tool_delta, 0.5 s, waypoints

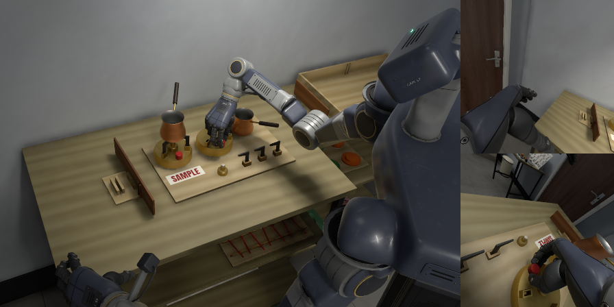R 51 987 1161, 1 100 0, -52 1 -85, 18, tips 15 30 124, 24 63 126, 6 63 126, -10 40 66, -22 39 60. L -189 783 525, -4 62 78, 97 20 -11, 96, tips 15 12 123, 21 -106 124, 4 -106 125, -13 -107 122, -28 -104 102. Base. Camera 1052, 5 67 74, 100 -8 0

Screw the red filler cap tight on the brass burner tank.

R500500502499499529483t501510497i499495498m500495497r500500495l501501497 L500500500500500500500 B500500500
